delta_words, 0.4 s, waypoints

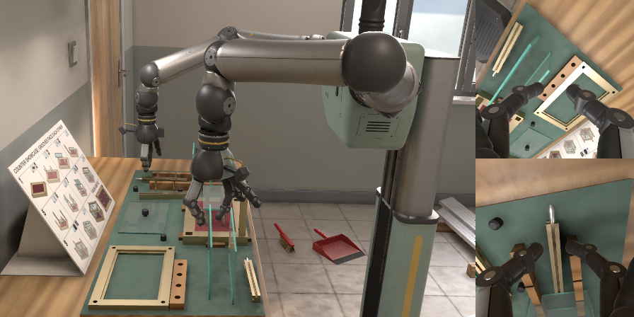R -277 582 1625, 0 100 0, 4 0 100, 26, tips 0 -23 145, 23 101 131, 0 21 147, -23 101 130. L -33 437 937, 0 100 1, -79 0 -62, 26, tips 0 23 145, 23 -102 129, 0 -21 146, -23 -99 132. Base. Camera 656, 2 32 95, 100 -5 0

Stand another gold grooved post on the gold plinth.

R down 43 near 1 open 1t500500500i500503497m500500500r500502499 L right 0t500500500i500500500m500499500r500496496 B500500500
